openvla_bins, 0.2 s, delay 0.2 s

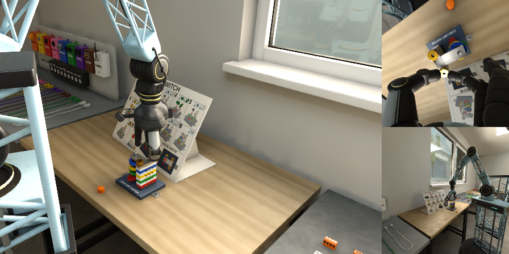R -121 85 1025, -3 90 43, -27 -42 87, 13, tips 0 -22 159, 30 95 176, 0 14 160, -30 94 176. Camera 636, 3 -90 -43

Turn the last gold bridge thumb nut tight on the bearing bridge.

129 128 128 126 169 147 0 128 128 128 128 128 128 128 128 128 128 128 128
